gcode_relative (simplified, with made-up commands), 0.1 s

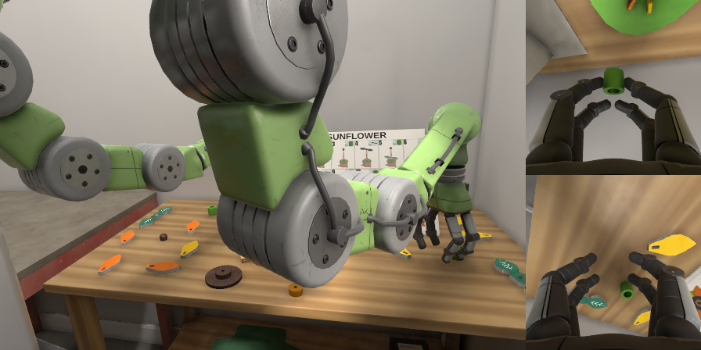R 539 -395 58, 0 0 -100, 76 65 0, 45, tips 18 -31 147, 18 30 147, -18 30 147, -18 -30 146. L 800 97 116, 65 -3 -76, 4 100 0, 25, tips 19 20 147, 18 -20 147, -18 -11 144, -18 10 144. Base. Camera -149 -307 402, 88 40 -26, 39 -92 -7

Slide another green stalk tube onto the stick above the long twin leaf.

T1 G91 G1 X0.0 Y0.0 Z0.0 A0.0 B0.0 C0.0 S44.9
T2 G91 G1 X-12.7 Y2.2 Z20.7 A0.0 B0.1 C1.0 S9.5
